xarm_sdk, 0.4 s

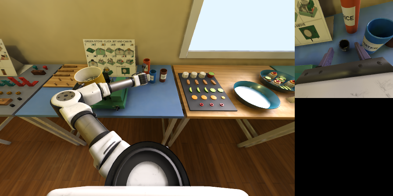R 891 45 65, 82 5 -57, 7 -100 1, 66. Base. Head 0 50. Camera 247 0 568, 64 0 -77, 0 -100 0
arm.set_servo_cartesian([890.8, 44.8, 64.6, 179.3, -55.0, 4.4])
arm.set_gripper_position(510)
base.move(0.0, 0.0, 0.0)
head.move(0.1, 50.0)

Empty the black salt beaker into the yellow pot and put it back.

arm.set_servo_cartesian([877.6, 44.9, 133.1, 179.4, -54.9, 4.4])
base.move(0.1, 0.2, 0.0)
